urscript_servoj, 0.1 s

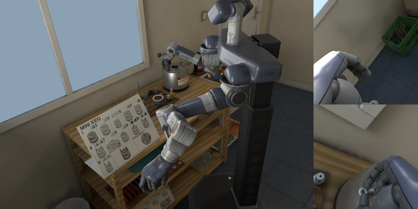R joints 101 56 -63 90 30 -83 37, 323 -657 187, 0 0 -100, 38 -92 0, 3, tips 18 33 107, 18 58 108, 6 44 64, -10 41 58, -22 42 52. L joints 3 73 69 97 -38 -99 -64, 444 502 258, 0 0 -100, -95 -33 0, 45, tips 15 -17 124, 24 -76 126, 7 -77 125, -10 -40 66, -21 -39 60. Torso joints 603. Base. Camera 406 1125 979, 1 -85 -52, -100 4 -8
servoj([1.7656, 0.9860, -1.0922, 1.5668, 0.5284, -1.4530, 0.6446]) # right
rq_move(248) # right
set_thumb([0.018, 0.033, 0.107]) # right
set_index([0.018, 0.058, 0.108]) # right
set_middle([0.006, 0.044, 0.064]) # right
set_ring([-0.010, 0.041, 0.058]) # right
set_little([-0.022, 0.042, 0.052]) # right
servoj([0.0484, 1.2743, 1.2053, 1.6884, -0.6711, -1.7193, -1.1252]) # left
rq_move(137) # left
set_thumb([0.015, -0.017, 0.124]) # left
set_index([0.024, -0.076, 0.126]) # left
set_middle([0.007, -0.077, 0.125]) # left
set_ring([-0.010, -0.040, 0.066]) # left
set_little([-0.021, -0.039, 0.060]) # left
set_torso([0.603])
set_base([0.000, 0.000, 0.0000])

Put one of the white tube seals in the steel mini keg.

servoj([1.7478, 0.9754, -0.9416, 1.5107, 0.5368, -1.4645, 0.4683]) # right
rq_move(255) # right
set_thumb([0.018, 0.036, 0.105]) # right
set_index([0.019, 0.054, 0.106]) # right
set_ring([-0.010, 0.042, 0.058]) # right
set_little([-0.021, 0.041, 0.053]) # right
servoj([0.0487, 1.2757, 1.2036, 1.6875, -0.6728, -1.7204, -1.1243]) # left
set_ring([-0.010, -0.041, 0.065]) # left
set_little([-0.021, -0.040, 0.060]) # left
set_torso([0.602])
